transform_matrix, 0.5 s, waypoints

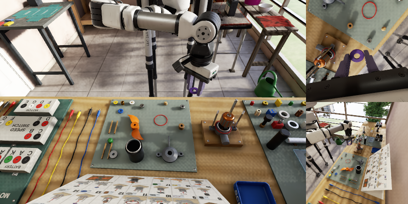R 634 72 171, 0 0 -100, -70 -71 0, 36. Base. Camera 1071 -28 582, -67 -9 -74, -7 100 -6
matrix: 0.712 -0.702 0.004 0.634 -0.702 -0.712 -0.002 0.072 0.004 -0.001 -1.000 0.171; gripper: 0.036
base: 0.000 0.000 0.000

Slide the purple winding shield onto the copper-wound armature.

matrix: 0.712 -0.702 0.007 0.715 -0.702 -0.712 -0.001 0.188 0.006 -0.004 -1.000 0.266; gripper: 0.034
